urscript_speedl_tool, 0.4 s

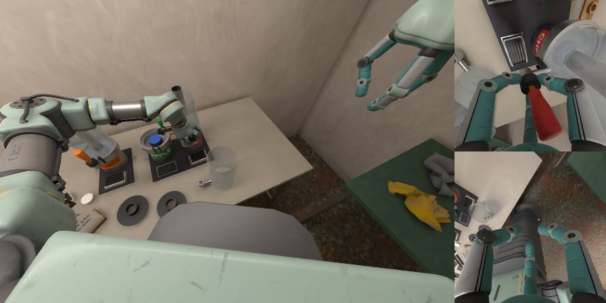R 286 174 256, 0 100 0, 50 0 -87, 32, tips 0 -24 147, 21 12 146, -21 12 146. L -162 525 460, 9 95 31, -70 -16 69, 30, tips 0 23 146, 20 -13 146, -20 -11 146. Base. Camera 1527, 0 81 59, 100 0 0

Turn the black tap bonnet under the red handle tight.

speedl(in_tool([0.000, 0.000, 0.000, 0.00, 0.00, 0.00]), a=5) # right
rq_move(198) # right
set_thumb([0.000, 0.000, 0.000]) # right
set_index([0.000, 0.000, 0.000]) # right
set_middle([0.000, 0.000, 0.000]) # right
speedl(in_tool([-0.001, -0.001, 0.000, -0.18, 0.12, -0.60]), a=5) # left
rq_move(195) # left
set_thumb([0.000, 0.044, 0.018]) # left
set_index([0.047, -0.039, 0.024]) # left
set_middle([-0.058, -0.030, 0.028]) # left
set_base([0.000, 0.000, 0.000])
